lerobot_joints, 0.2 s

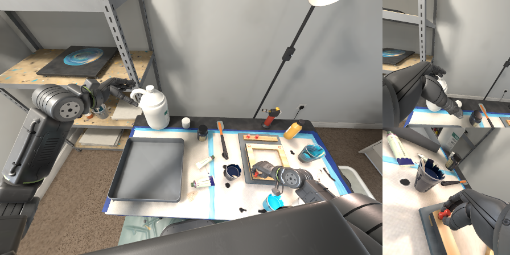R joints -39 40 11 106 60 -37 -31, 300 -369 62, 0 0 -100, 93 37 0, 3, tips 6 33 102, 19 50 104, 5 49 105, -9 36 47, -18 35 43. L joints 35 40 -23 120 52 -63 68, 536 113 438, 16 -76 -63, -99 -12 -11, 81, tips 13 10 103, 18 -89 104, 3 -89 105, -11 -90 102, -24 -88 86. Torso joints 850. Base. Head -10 53. Camera 119 -8 754, 60 -11 -79, -18 -98 0
{"right_j1.pos": -38.6, "right_j2.pos": 39.9, "right_j3.pos": 11.1, "right_j4.pos": 106.4, "right_j5.pos": 59.6, "right_j6.pos": -37.2, "right_j7.pos": -31.4, "right_grip.pos": 4, "right_thumb_x.pos": 5.7, "right_thumb_y.pos": 33.5, "right_thumb_z.pos": 101.5, "right_index_x.pos": 19.4, "right_index_y.pos": 49.7, "right_index_z.pos": 103.9, "right_middle_x.pos": 4.9, "right_middle_y.pos": 48.8, "right_middle_z.pos": 105.5, "right_ring_x.pos": -8.7, "right_ring_y.pos": 36.1, "right_ring_z.pos": 47.4, "right_little_x.pos": -18.1, "right_little_y.pos": 34.8, "right_little_z.pos": 43.1, "left_j1.pos": 35.0, "left_j2.pos": 40.2, "left_j3.pos": -23.5, "left_j4.pos": 120.4, "left_j5.pos": 51.6, "left_j6.pos": -62.7, "left_j7.pos": 68.0, "left_grip.pos": 100, "left_thumb_x.pos": 12.6, "left_thumb_y.pos": 10.3, "left_thumb_z.pos": 103.3, "left_index_x.pos": 17.8, "left_index_y.pos": -89.0, "left_index_z.pos": 104.3, "left_middle_x.pos": 3.3, "left_middle_y.pos": -89.5, "left_middle_z.pos": 105.3, "left_ring_x.pos": -10.6, "left_ring_y.pos": -90.1, "left_ring_z.pos": 102.1, "left_little_x.pos": -23.7, "left_little_y.pos": -87.9, "left_little_z.pos": 85.8, "t1.pos": 850.2, "forward.pos": 0.0, "left.pos": 0.0, "turn_left.pos": 0.0, "pan.pos": -10.4, "tilt.pos": 52.7}

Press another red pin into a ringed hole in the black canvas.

{"right_j1.pos": -39.2, "right_j2.pos": 40.0, "right_j3.pos": 11.7, "right_j4.pos": 107.4, "right_j5.pos": 59.4, "right_j6.pos": -37.8, "right_j7.pos": -30.6, "right_grip.pos": 26, "right_thumb_x.pos": 9.2, "right_thumb_y.pos": 21.5, "right_thumb_z.pos": 103.1, "right_index_x.pos": 19.4, "right_index_y.pos": 59.8, "right_index_z.pos": 105.0, "right_middle_x.pos": 4.9, "right_middle_y.pos": 59.9, "right_middle_z.pos": 104.9, "right_ring_x.pos": -8.7, "right_ring_y.pos": 35.1, "right_ring_z.pos": 49.9, "right_little_x.pos": -18.1, "right_little_y.pos": 34.4, "right_little_z.pos": 45.2, "left_j1.pos": 34.9, "left_j2.pos": 40.2, "left_j3.pos": -23.4, "left_j4.pos": 120.5, "left_j5.pos": 51.6, "left_j6.pos": -62.7, "left_j7.pos": 68.0, "left_grip.pos": 100, "left_thumb_x.pos": 12.6, "left_thumb_y.pos": 10.3, "left_thumb_z.pos": 103.3, "left_index_x.pos": 17.8, "left_index_y.pos": -89.0, "left_index_z.pos": 104.3, "left_middle_x.pos": 3.3, "left_middle_y.pos": -89.5, "left_middle_z.pos": 105.3, "left_ring_x.pos": -10.6, "left_ring_y.pos": -90.1, "left_ring_z.pos": 102.1, "left_little_x.pos": -23.7, "left_little_y.pos": -87.9, "left_little_z.pos": 85.8, "t1.pos": 850.1, "forward.pos": -0.1, "left.pos": -0.1, "turn_left.pos": 0.0, "pan.pos": -10.3, "tilt.pos": 52.7}
